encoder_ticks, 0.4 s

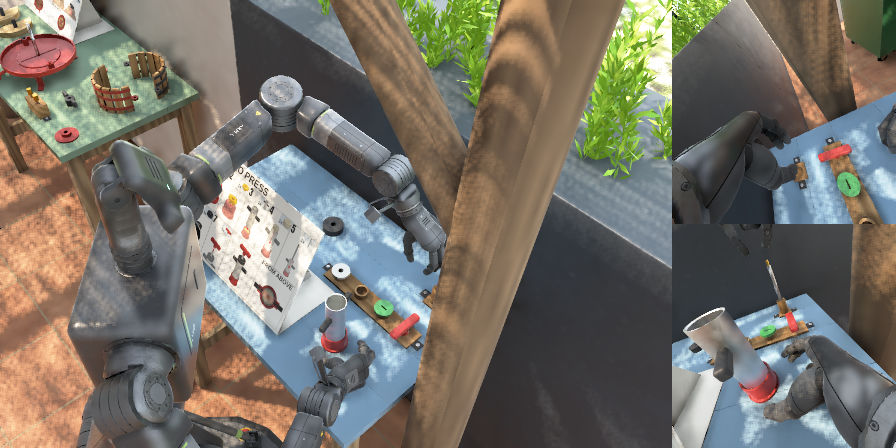R joints 34 31 -72 106 31 -27 79, 362 88 39, -21 79 -58, 97 26 -1, 79, tips 15 0 125, 23 94 126, 6 94 126, -10 40 66, -22 40 59. L joints 109 50 -114 94 101 -43 1, 536 207 217, -1 0 -100, -77 64 1, 31, tips 15 -24 124, 24 -70 125, 7 -70 125, -10 -40 66, -21 -39 60. Torso joints 381. Base. Camera 298 -715 1352, 3 68 -74, 100 -3 2
2433,2400,1231,3256,2397,1741,2951,79,15,0,125,23,94,126,6,94,126,-10,40,66,-22,40,59,3283,2617,747,3117,3198,1560,2057,31,15,-24,124,24,-70,125,7,-70,125,-10,-40,66,-21,-39,60,381,0,0,2048

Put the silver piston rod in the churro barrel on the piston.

2432,2401,1232,3257,2396,1741,2951,79,15,-1,125,23,94,126,6,94,125,-10,40,66,-21,40,58,3205,2562,819,2874,3323,1504,1829,33,15,-23,124,23,-71,125,6,-71,126,-10,-40,67,-21,-39,60,381,0,0,2048
